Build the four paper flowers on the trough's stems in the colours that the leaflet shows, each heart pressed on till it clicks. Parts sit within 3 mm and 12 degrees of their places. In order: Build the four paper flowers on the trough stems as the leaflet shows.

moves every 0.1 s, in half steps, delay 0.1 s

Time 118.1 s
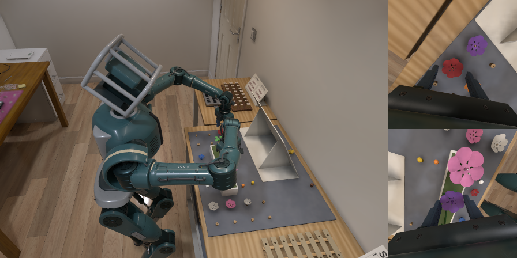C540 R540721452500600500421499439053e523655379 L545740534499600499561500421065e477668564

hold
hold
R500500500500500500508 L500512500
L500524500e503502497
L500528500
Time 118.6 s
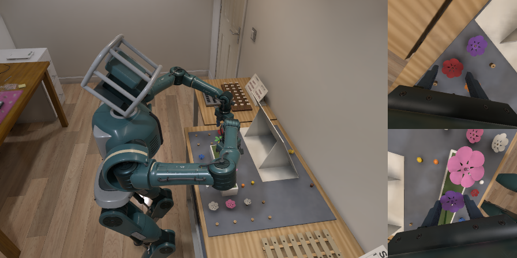C540 R540722452500600500421499439053e523655379 L545741534499600499561500421065e478669564

L501520498
L500514500
L500508500
hold
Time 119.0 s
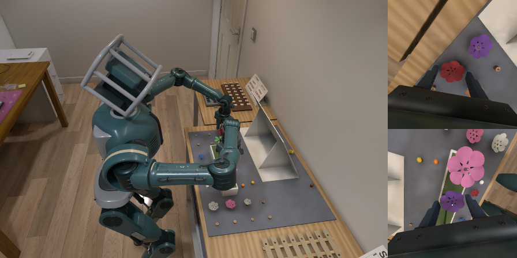C540 R540722452500600500421499439061e523655379 L545746533499600499561500421065e478670563

hold
L500500500500500500484
hold
hold
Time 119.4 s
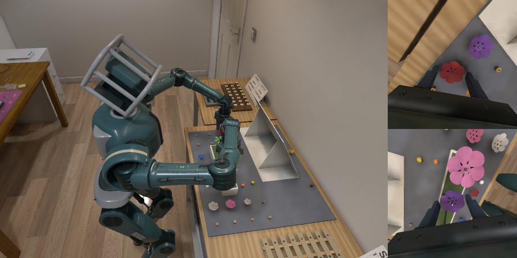C540 R540722452500600500421499439061e523655379 L545746533499600499561500421060e478670563

hold
hold
hold
R500486500 L500484500
R499472497 L499468497
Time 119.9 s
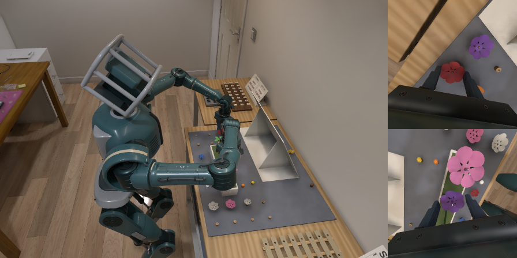C540 R540722452500600500421499439061e523655379 L544746533499600499561500421052e478670563

R494462484500496500500 L497456483501494498500
R488462468500490500494 L492450464500488500500
R482460443500480500500 L487440441500480500500
R472462422500474500500 L483430425500476500500
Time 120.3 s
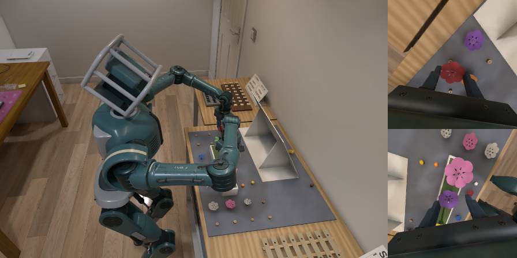C540 R539715449500600500423500436060e522652376 L544738530500600499565500424052e478667564

R467468408500470500500 L482426417502474501500
R466480406499470502500 L481426415499472502500
R466498406499468502500e460502409 L481430415499472502500
R467514408500468500500e454510411 L480430417500472500500
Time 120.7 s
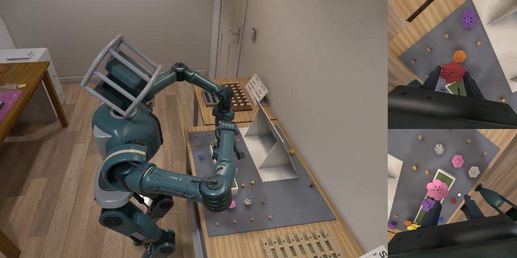C540 R532708431500600500437500422055e516650358 L540723514500600500578500437052e481661561

R469538414500472500500e455524420 L481432415500472500500
R473558424499476502500e458532433 L481438415499472502500
R480578443497480501500 L485460430499476502500e524468467
R486588459497486501500 L488486449500482500500
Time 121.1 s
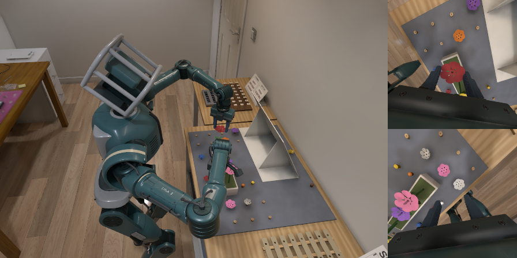C540 R525717412500600500457500410055e507654341 L535708494499600500590501456052e487653554

R489592475499492502500 L493510471498490499500
R495586487500496500500 L497526488
R498566495 L501526498
R499544497 L500516500
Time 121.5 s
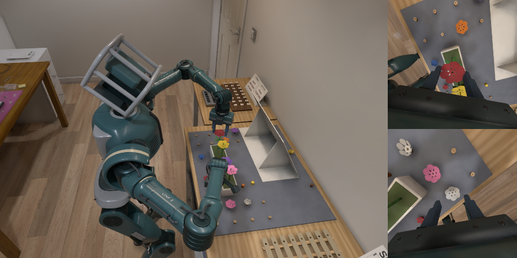C540 R523736407499600500462499408055e504663336 L534710489499600500592500462052e490652550

R500522500 L500506500
hold
hold
hold
hold
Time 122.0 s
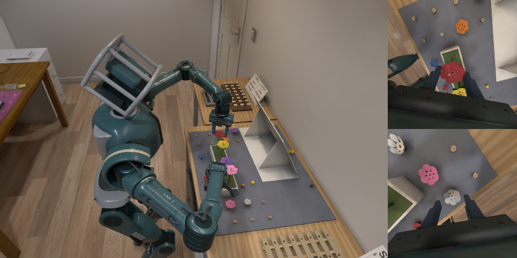C540 R523740407499600500462499408055e504665337 L534711489500600500592500462052e490653550

L500502500
L500506500500498500500
L500510500
L500512500
L500510500
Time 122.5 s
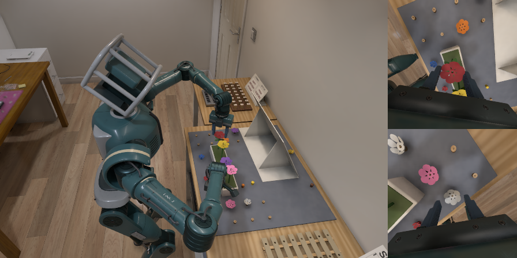C540 R523740407499600500462499408055e504665337 L534713489500600500593500462052e490653550

L500510500
L500510500
L500510500
L500510500
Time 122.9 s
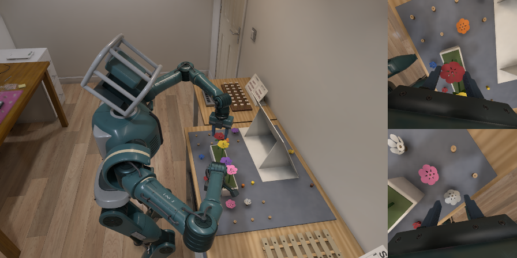C540 R523740407499600500462499408055e504665337 L534715489500600500593500462052e491655550

L500510500
L500510500
L500510500
hold
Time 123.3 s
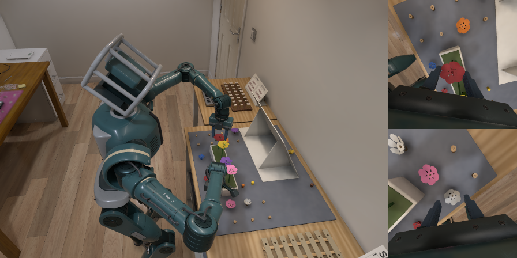C540 R523740407499600500462499408055e504665337 L534717489500600500593500462052e491655550

L500504500
hold
hold
R500512500 L500500500502500501510
R500524500500498500500 L500500500502500501508
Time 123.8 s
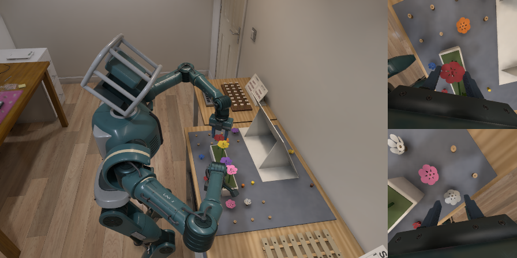C540 R523740407500600500462500408055e504665337 L534718489500600500593500462052e491656550

R500528500 L500500500500500500500
R500522500
R500514500
hold
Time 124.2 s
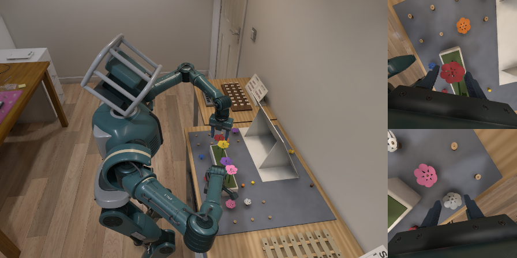C540 R523745407499600500463499407055e505668337 L534718489499600500593500462060e491656550

R500502500
R500500500500500500484
hold
R500500500
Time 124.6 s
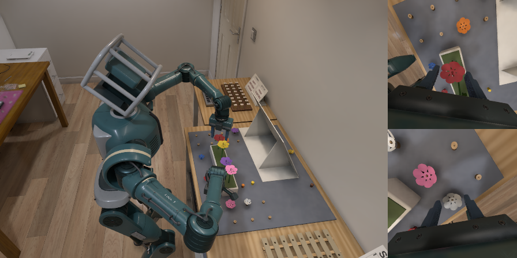C540 R523745407499600500463499407054e505668337 L534718489499600500593500462060e491656550

hold
hold
hold
R500484500 L500486500
R500464500 L501472503
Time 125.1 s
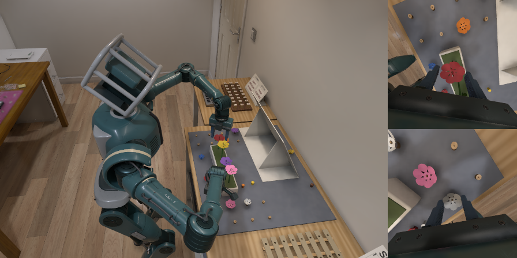C540 R523745407499600500463499407041e505668337 L534718489499600500593501462060e491656550

R502432505 L507468514500492500500
R504408511e499454502 L514476528500484500494
R508396521 L523488546500474500500
R511396534 L530500560500466500500
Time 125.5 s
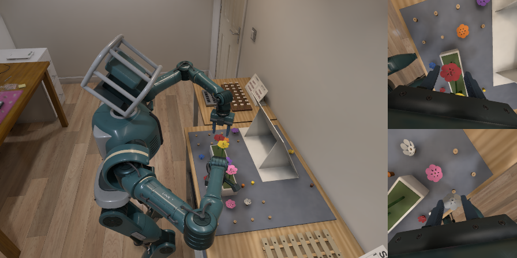C540 R524730408500600500463500407041e504662337 L536712492499600500595501469054e490654551

R519402550 L533514568500460500500
R525414566 L533530568500460500500e485510519
R529432583 L532554565500462500500e492520514
R533450594 L530574560500466500500e492528512
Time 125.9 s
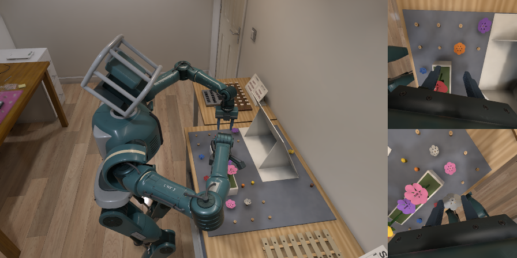C540 R527712418500600500463499407041e509653345 L542715504499600500600501493054e486656555

R536474600 L522592543500476500500
R539492603 L515594526501486498500
R536516601 L506578511501494498500
R532534591 L500552504
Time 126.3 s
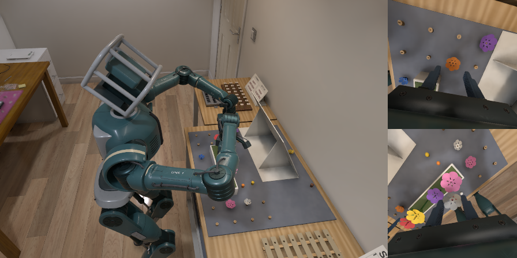C540 R536705441499600499462499407041e519649365 L547735514499600500599501513054e486663556

R521542560 L500524500
R513538530 L501508498500500500500
R507526510
R502516501
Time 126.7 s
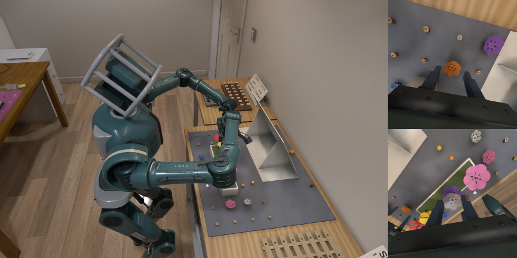C540 R540712452499600499462499407041e522652379 L547739514499600500599501513054e487666556

R501508498
hold
R500502500
hold
hold
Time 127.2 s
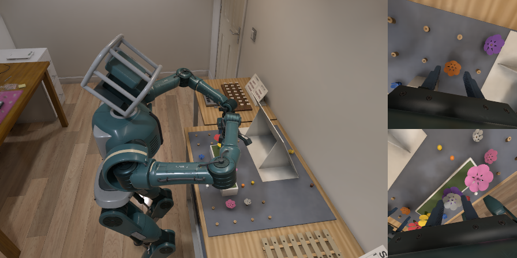C540 R540714452500600500462499407041e523653379 L547739514499600500599501513054e487666556

hold
R500502500
R500506500
R500508500
R498510499
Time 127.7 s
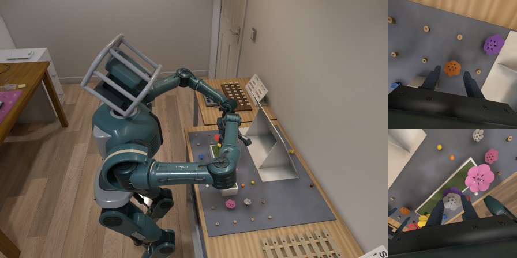C540 R540715452500600499462499407041e523654379 L547739514499600500599501513054e487666556

R498510499
R500510500
R500510500
R500510500
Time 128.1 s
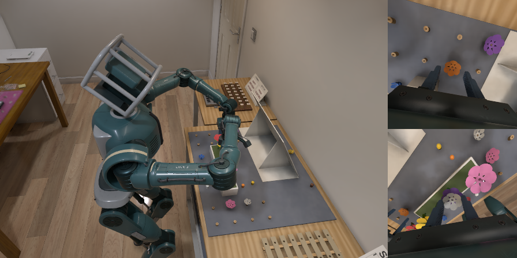C540 R540717452500600500462499407041e523655379 L547739514499600500599501513054e487666556

R500510500
R500510500
hold
R500502500
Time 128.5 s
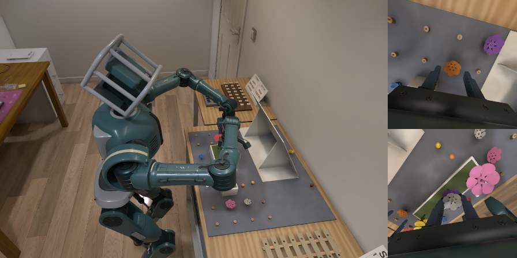C540 R540719452500600499462499407041e523656379 L547739514499600500599501513054e487666556

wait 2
R500500500500500500508 L500512500
L500524500500498500500
L500528500
L500522500
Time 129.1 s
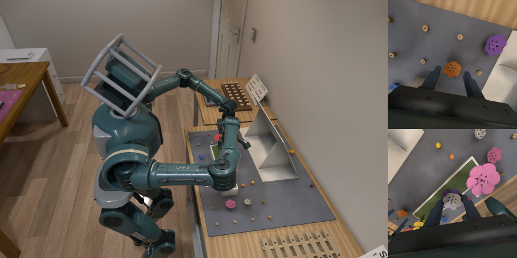C540 R539720452500600499463499407049e523656379 L547742514499600500599501513054e487667556

L500514500
hold
hold
L500500500500500500484
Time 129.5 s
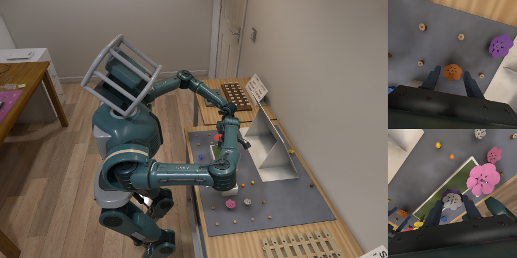C540 R539720452500600499463499407049e523656379 L547745514499600500599501514054e487669555

hold
hold
hold
hold
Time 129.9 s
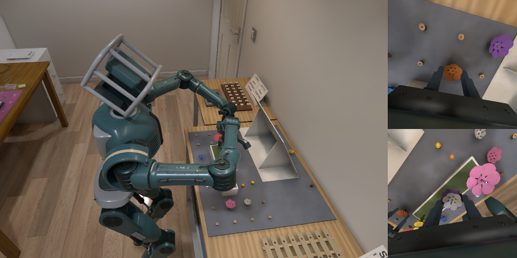C540 R540720452500600499463499407049e523656379 L547745514499600500599501514041e487669555

hold
R500484500 L500486500
R502466496 L500468500
R503446473502502501500 L500438496
R504436447501502503505e485466450 L496414489
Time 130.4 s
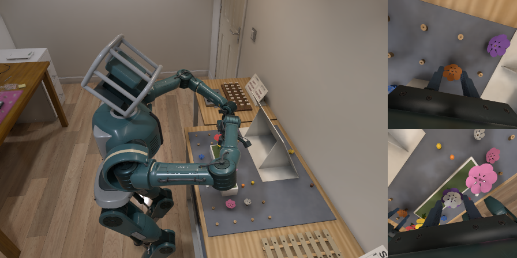C540 R540716452500600500463499407049e523654379 L547742514499600500599501514041e487668556

R506440419502502505500e478470427 L495402476
R506454404502502505500 L491402465
R508480394501502507500 L489408451
R508506394501502507500 L487414437e515456476
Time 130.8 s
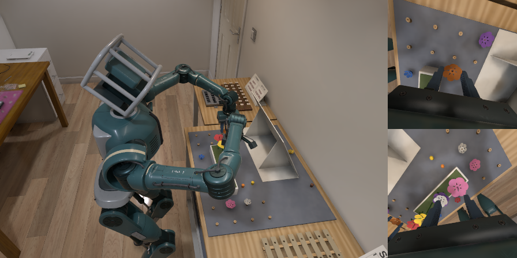C540 R541705437497600501461500408054e519649365 L546723510500600500599500514041e487660556

R507540402501502507500 L483426425e522456466
R505566415 L481438415
R504590436501500503500 L477454409
R504602458501500503500 L477464404
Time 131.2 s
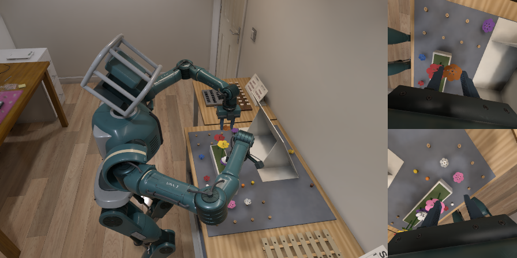C540 R542711416493600503460499408054e512655348 L543707495500600500599500514041e491651549

R503606475 L478478402
R502602486e501534498 L479490410
R501580494e502524501 L486502434
R499552497500500500500 L491508461
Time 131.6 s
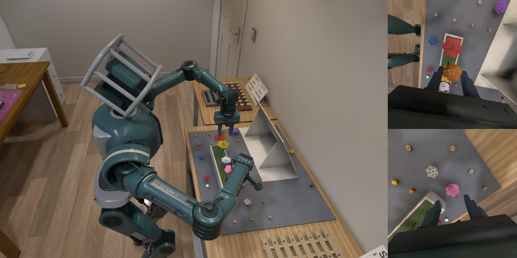C540 R542733410492600503460499408054e510664344 L538702475499600500599501514041e497647538

R500524500 L497512483
L498510495
L500508500
hold
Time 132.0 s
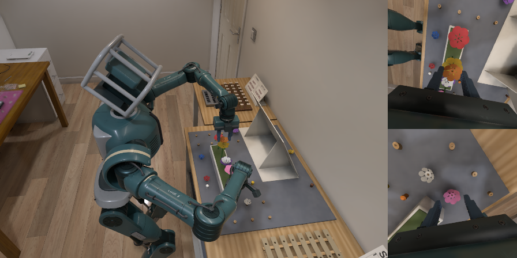C540 R542740409491600503460499408054e511666344 L537704470499600500599501514041e499648535

hold
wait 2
L500502500
L500506500
L500510500
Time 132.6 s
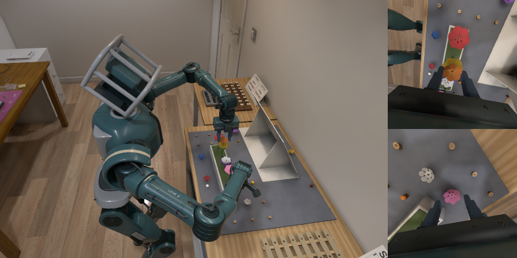C540 R542740409492600503460499408054e511666344 L537704470499600500599501514041e499648535

L500510500
L500508500
L500508500
L500510500
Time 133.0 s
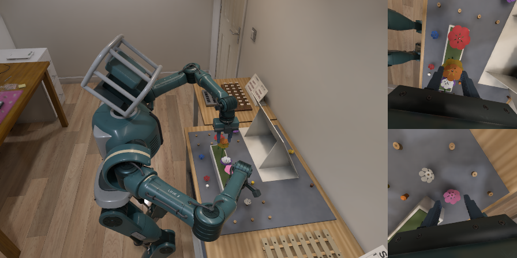C540 R542739409492600503460499408054e510666344 L537706470499600500599501514041e499649535

L500510500
L500510500
L500510500
L500508500
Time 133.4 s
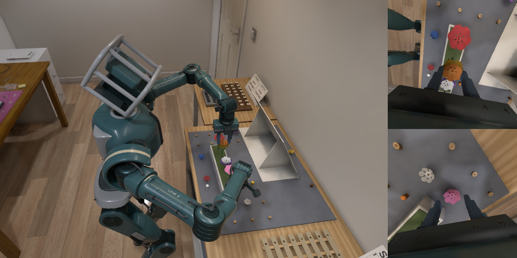C540 R542739409492600503460499408054e510666344 L537708470499600500599501514041e499650535

hold
hold
hold
R500512500 L500500500500500500508
R499524502500498500500
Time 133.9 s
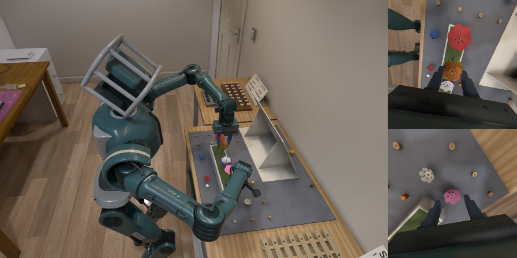C540 R542740409492600503460499408054e510666344 L537709470499600500599501514041e499651535

R499528502
R500524500
R500516500
R500508500
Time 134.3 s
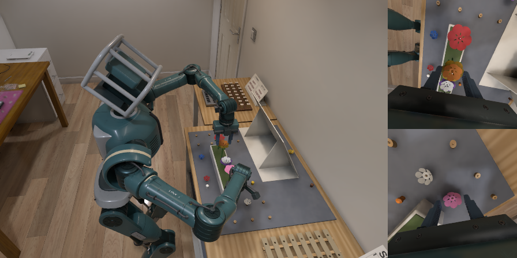C540 R542744410491600503461499408054e511669345 L537709470499600500599501514049e499651535

hold
hold
R500500500500500500484
hold
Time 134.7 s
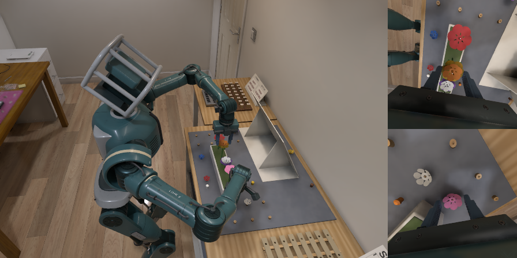C540 R542745410491600503461499408054e511669345 L537709470499600500599501514049e499651535

hold
hold
hold
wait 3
R500486500 L500484500
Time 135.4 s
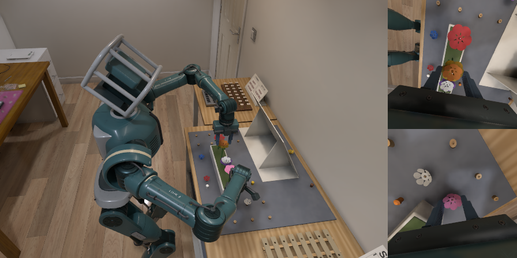C540 R542745410491600503461499408041e511669345 L537709470499600500599501514049e499651535

R500466500 L502470501500502500500
R500436500 L504462511500506500500
R499414502 L509468524500510500505
R499400506 L519488546500520500500e488496523
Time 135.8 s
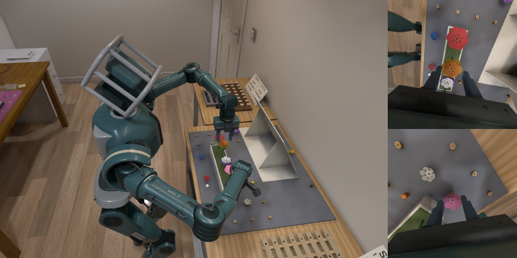C540 R542736410492600503461499408041e510666344 L537703471499600500599501511050e499649536

R498398514 L527512567500530500500e482506536
R498400530 L530530579500536500500
R496408549 L533538583500538500500
R494424567 L533540583500538500500
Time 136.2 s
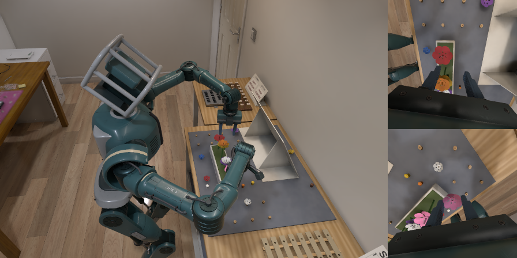C540 R542715414492600503461500408041e511658345 L543706485499600500599501489054e495650542

R491442584e530462566 L533542583500538500500
R490458596 L533544583500538500500
R489470603500498500500 L533546583500538500500
R488480604 L533546583501538498500
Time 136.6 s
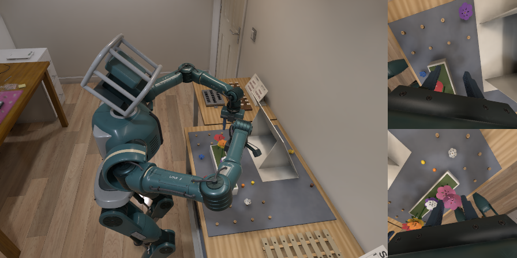C540 R540704432491600503461499408041e516650358 L550715502499600499593501463054e492656549

R490486605 L534544581501538498500
R489490607 L533546583501538498500
R489494607 L533546583500538500500
R489498607 L533546583502538501500
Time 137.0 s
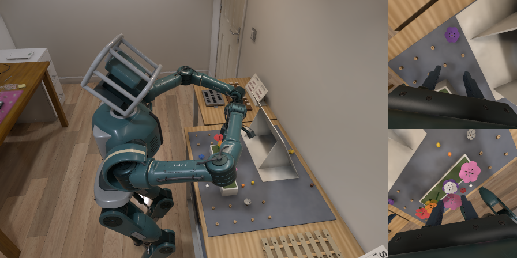C540 R538701454491600502462499408041e522648378 L557725519500600499579500439054e490662553

R487502606e497496599 L533546578503536499500
R487506606e490498605 L527542562501530498500
R488510604501498498500 L519538546500522500500
R490522590 L511534525500512500500
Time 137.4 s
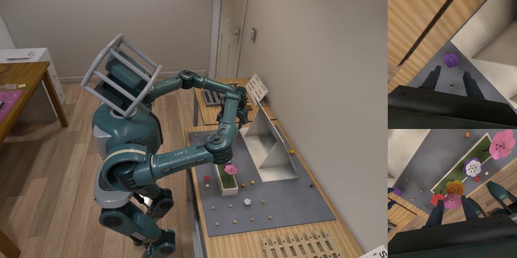C540 R536701477491600502462499408041e521648400 L563734534499600499563500422054e491667552

R493534569 L505532509
R498538539 L500520500501502498500
R500536515
R501524503
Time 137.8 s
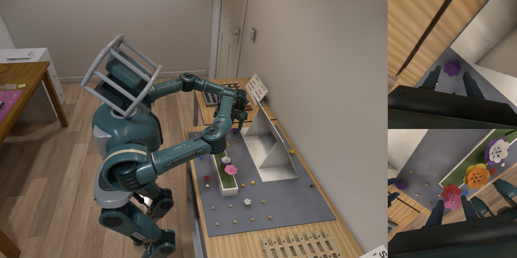C540 R534707489492600502462499407041e518652415 L564739536499600499560500420054e491670551

R500514500
R500506500 L500500500
hold
hold
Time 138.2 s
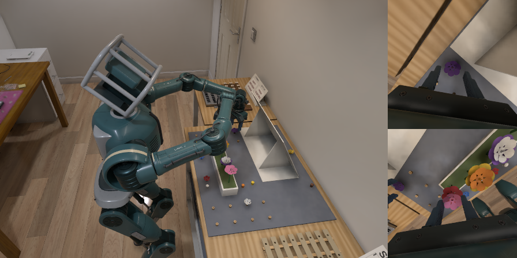C540 R534711489492600503462499407041e519654415 L564739536500600500559500420054e491670551

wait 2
R501502498
R500506500
R500508500502502501500
R500510500
R500510500
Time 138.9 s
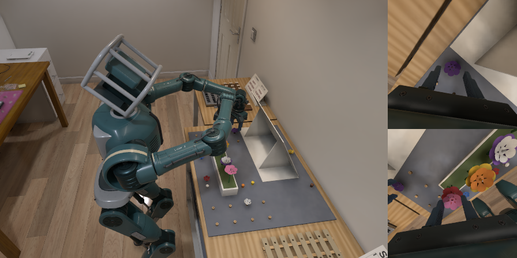C540 R534712489492600503462500408041e519654415 L564739536500600500560500420054e491670551

R500510500
R500510500
R500510500
R500510500
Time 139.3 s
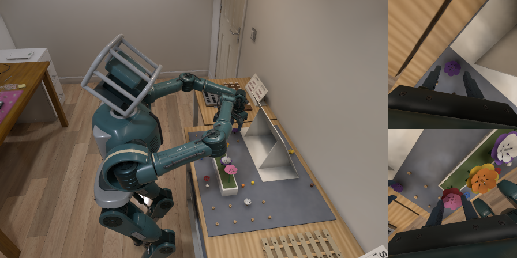C540 R534714489492600504462500408041e519655415 L564739536500600500560500420054e491670551

R500510500
hold
R500504500
hold
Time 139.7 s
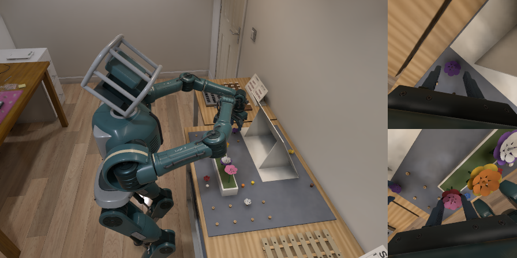C540 R534716489492600503462500408041e519656415 L564739536500600500560500420054e491670551

R500500500
hold
hold
R500500500500500500508 L500512500500496500500
L500524500500494500500
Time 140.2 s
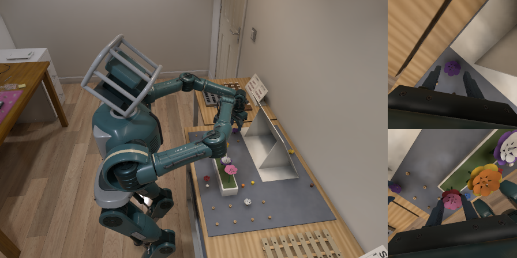C540 R534716489492600504462500408042e519656415 L564739536500600500560500420054e491670551

L500528500
L500522500
L500514500
L500508500
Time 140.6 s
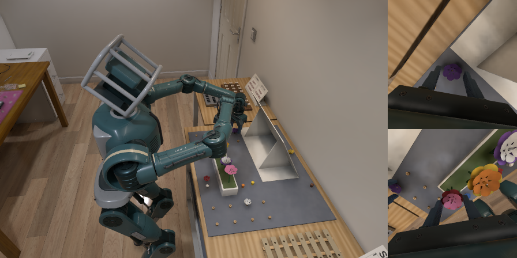C540 R534716489492600503462500408049e519656415 L564745536500600500562500421054e492673550

hold
hold
L500500500500500500484
hold
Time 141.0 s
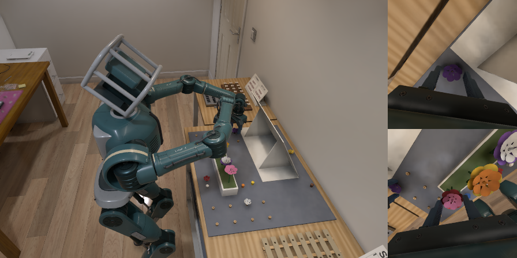C540 R534716489492600503462500408049e519656415 L564745536500600500562500421054e492673550

hold
hold
hold
hold
R500484500 L500484500
